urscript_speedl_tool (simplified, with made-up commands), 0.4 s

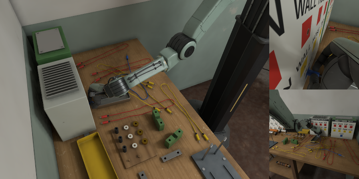R -229 792 619, -41 89 -18, -39 0 92, 0, tips 21 42 129, 24 68 132, 8 54 75, -14 52 67. Base. Camera 827, 0 74 67, 100 1 0

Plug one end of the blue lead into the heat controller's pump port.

speedl(in_tool([-0.009, 0.001, -0.003, 0.00, 0.00, 0.00]), a=5)
rq_move(255)
set_thumb([-0.003, -0.023, 0.021])
set_index([-0.007, 0.018, 0.019])
set_middle([0.000, 0.003, -0.003])
set_ring([0.000, 0.001, -0.004])
set_base([0.000, 0.000, 0.000])
